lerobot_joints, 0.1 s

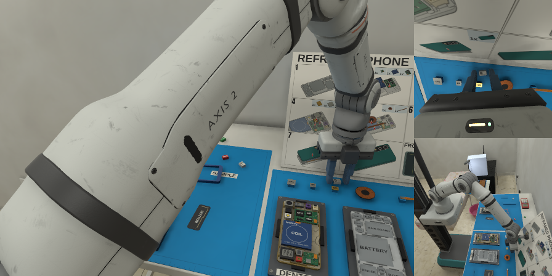R joints 26 58 80 0 42 -38, 633 -278 16, 1 0 -100, 21 -98 0, 28. Torso joints 537. Camera 0 -168 518, 80 27 -54, 29 -96 -6
{"j1.pos": 25.9, "j2.pos": 57.6, "j3.pos": 79.9, "j4.pos": 0.2, "j5.pos": 42.1, "j6.pos": -38.0, "grip.pos": 25, "t1.pos": 536.6}

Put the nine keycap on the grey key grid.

{"j1.pos": 25.9, "j2.pos": 57.6, "j3.pos": 79.9, "j4.pos": 0.2, "j5.pos": 42.1, "j6.pos": -38.0, "grip.pos": 12, "t1.pos": 536.6}
